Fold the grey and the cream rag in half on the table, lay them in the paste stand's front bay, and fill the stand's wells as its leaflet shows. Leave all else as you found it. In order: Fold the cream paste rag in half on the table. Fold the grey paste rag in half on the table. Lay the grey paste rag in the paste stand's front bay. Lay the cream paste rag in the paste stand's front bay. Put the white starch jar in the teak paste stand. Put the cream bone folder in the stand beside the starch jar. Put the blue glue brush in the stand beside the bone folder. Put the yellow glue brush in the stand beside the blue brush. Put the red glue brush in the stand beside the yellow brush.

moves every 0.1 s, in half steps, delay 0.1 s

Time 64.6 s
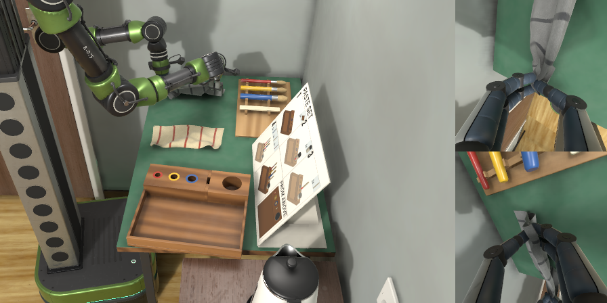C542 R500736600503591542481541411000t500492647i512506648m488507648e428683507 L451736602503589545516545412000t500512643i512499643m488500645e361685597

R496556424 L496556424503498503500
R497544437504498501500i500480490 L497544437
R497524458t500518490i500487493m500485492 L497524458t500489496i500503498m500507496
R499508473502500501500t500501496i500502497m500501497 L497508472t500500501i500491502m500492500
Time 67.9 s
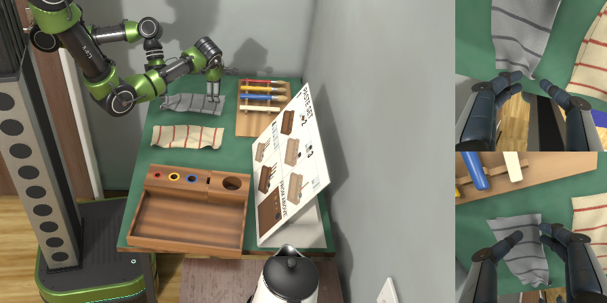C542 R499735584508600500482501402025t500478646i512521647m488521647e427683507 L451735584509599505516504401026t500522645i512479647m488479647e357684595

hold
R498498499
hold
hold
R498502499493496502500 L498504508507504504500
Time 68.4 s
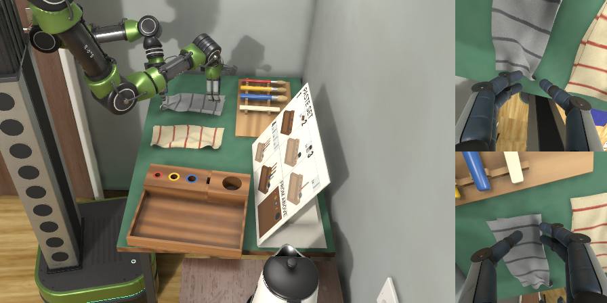C542 R499735584510599497481499402026t500478645i512521647m488521647e428682509 L451735585510599503516501401026t500522645i512479647m488479647e356684594

R501508498486492506500 L500508516515508506500
R503514497478486511500 L501514527522512510500
R503518497471484513500 L502516536530516512500
R503518497467482514500 L503520540533518515500
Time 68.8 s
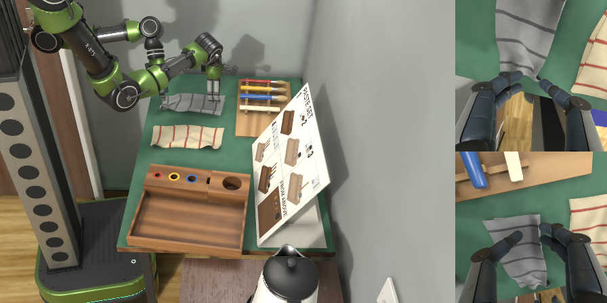C542 R499736584507599491485492401026t500478645i512521647m488521647e430681512 L451736587508599509513508401026t500522645i512479647m488479647e358684594

R503520497467482514500 L503522540533518515500
R501528496473486513500 L501530534528514512500
R501538496481488509500 L499540525521510508500
R499546498488494505500 L499546512513506506500
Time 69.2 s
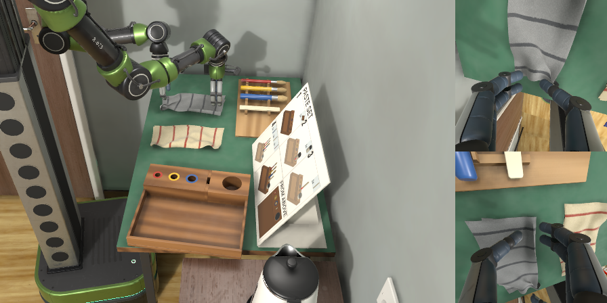C542 R500740583501597474496474403026t500478645i512521647m488521647e437676520 L451740594502597526502526403026t500522645i512479647m488479647e364686596

R499546498 L497548503
R499534498 L498534501
R499518498 L499518498
R498506493 L496506491
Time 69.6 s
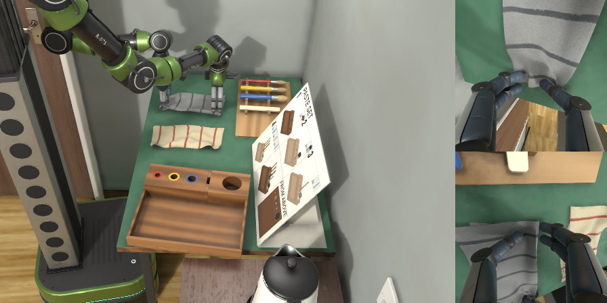C542 R500747583500595469499469405026t500478645i512521647m488521647e440673523 L451747596500595531499531405026t500522645i512479647m488479647e365686596

R496502484 L495502482
R498502479 L492502477
R496502476 L491500473t500503501
R496502476t500500501 L491500473t500504501
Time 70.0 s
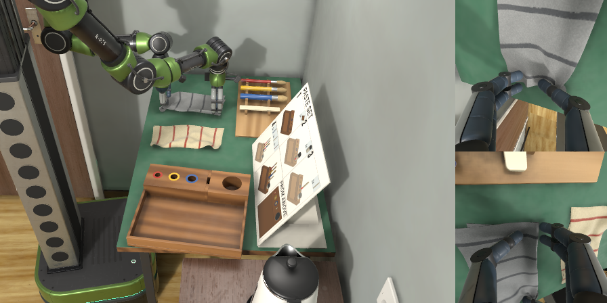C542 R500748582500595470499470405026t500478645i512521647m488521647e440674522 L451748595500595531499531405024t500520645i512479647m488479647e365686596

R494502476 L491500473
Lt500505502
R496500484 L495496488t500506502
R497480489 L498476493
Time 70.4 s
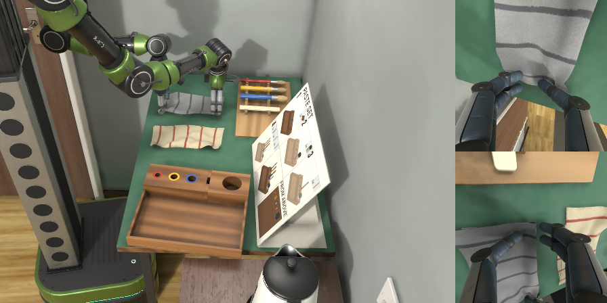C542 R500747580500595470499470405027t500477646i512521647m488521647e438675520 L450748591500595531499531405023t500519645i512479647m488479647e364686598

R498460491502500501500 L498456493496500499500t500506501
R499448498513504497500 L500446484487496496500
R498450501524508494500 L499450473475492493500t500499500
R495460503534510491500 L500462465465488490500t500497500
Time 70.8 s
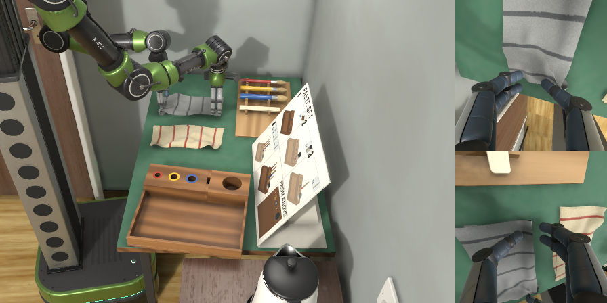C542 R500743578500596472498472404026t500478646i512521647m488521647e437677518 L450743589501596529499529404029t500525646i512479647m488479647e364686598

R495470503539512488500 L501470459461488489500t500497499
R495478503536512489500 L500478463463490490500
R498482501529510492500 L500484469471492492500
R498488501518506495500 L499490481481494495500
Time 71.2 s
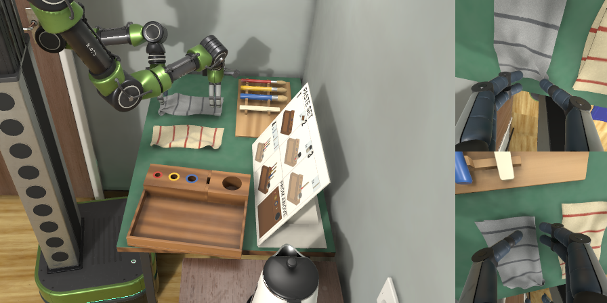C542 R499738580505599491491491401026t500478646i512521647m488521647e431681510 L450738583505599510506509401026t500522646i512479647m488479647e360685596

L501494490
hold
hold
hold
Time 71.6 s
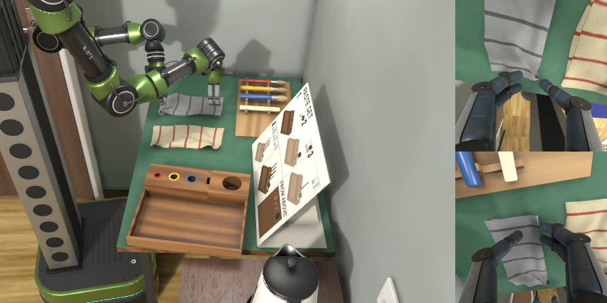C542 R499736580507600498489499401026t500478646i512521647m488521647e428683507 L450736581507600501509501400026t500522645i512479647m488479647e359684595

R502518492503498505500 L504518493501502504500
R506540485504494509500 L508538486502504509500
R509556482503494511500 L513554485501504511500
R510560486504494509500 L510560486501504511500
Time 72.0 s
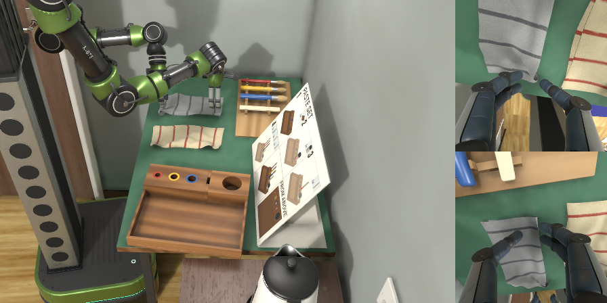C542 R500740579504600500490500400026t500478646i512521647m488521647e429682507 L451740579504600502508501400026t500522645i512479647m488479647e361685596

R505558491 L507556491
R500550494 L502548494
R497532497 L499532498
hold
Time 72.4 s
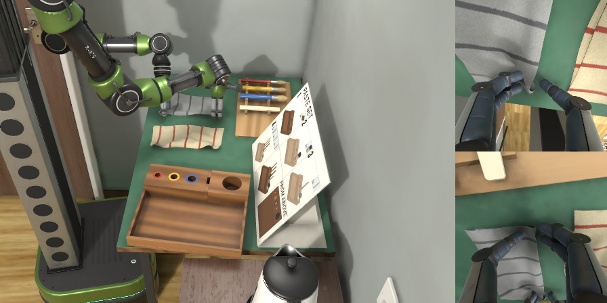C542 R501749578500600501492501400025t500478646i512521647m488521647e431682508 L453749578500600502506502400026t500522645i512478647m488479647e365686596

Rt500499500 Li500501500
hold
hold
Rt500504501i500495500m500495500 Lt500495500i500504500m500505500
Rt500503501
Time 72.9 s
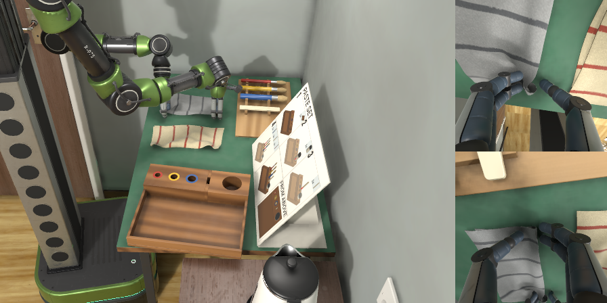C542 R501749578501600502492502400024t500479645i512521647m488521647e432681508 L453749578500600503507503400026t500522645i512479646m488479646e365686596

Rt500504501i500494500m500495500
Rt500498500i500494500m500495500 Lt500495500m500499500
R498510493t500498500i500494500m500495500 Lt500496500i500504501m500499500
Ri500494500m500495500 Lt500495500i500499501
